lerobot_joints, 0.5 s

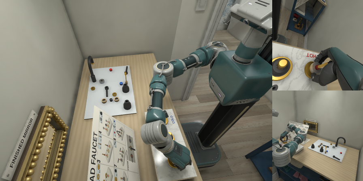R joints 87 -17 -85 57 121 -86 -81, 392 290 86, 1 2 -100, -90 43 0, 34, tips 15 23 124, 23 71 125, 6 71 125, -10 41 66, -22 39 59. Torso joints 578. Base. Camera 566 456 717, -7 -67 -74, -99 12 -2
{"j1.pos": 87.4, "j2.pos": -16.9, "j3.pos": -85.1, "j4.pos": 57.2, "j5.pos": 120.8, "j6.pos": -86.0, "j7.pos": -81.4, "grip.pos": 35, "thumb_x.pos": 14.9, "thumb_y.pos": 22.5, "thumb_z.pos": 124.0, "index_x.pos": 23.4, "index_y.pos": 71.5, "index_z.pos": 125.2, "middle_x.pos": 5.8, "middle_y.pos": 71.1, "middle_z.pos": 125.1, "ring_x.pos": -9.7, "ring_y.pos": 40.5, "ring_z.pos": 65.6, "little_x.pos": -21.5, "little_y.pos": 39.5, "little_z.pos": 59.2, "t1.pos": 578.2, "forward.pos": 0.0, "left.pos": 0.0, "turn_left.pos": 0.0}

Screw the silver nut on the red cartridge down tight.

{"j1.pos": 87.5, "j2.pos": -17.0, "j3.pos": -85.1, "j4.pos": 57.1, "j5.pos": 120.8, "j6.pos": -86.0, "j7.pos": -81.4, "grip.pos": 17, "thumb_x.pos": 15.1, "thumb_y.pos": 28.7, "thumb_z.pos": 123.2, "index_x.pos": 23.7, "index_y.pos": 68.3, "index_z.pos": 124.4, "middle_x.pos": 6.4, "middle_y.pos": 66.9, "middle_z.pos": 123.6, "ring_x.pos": -9.6, "ring_y.pos": 40.5, "ring_z.pos": 60.9, "little_x.pos": -20.5, "little_y.pos": 39.5, "little_z.pos": 56.2, "t1.pos": 578.2, "forward.pos": 0.0, "left.pos": 0.1, "turn_left.pos": 0.0}
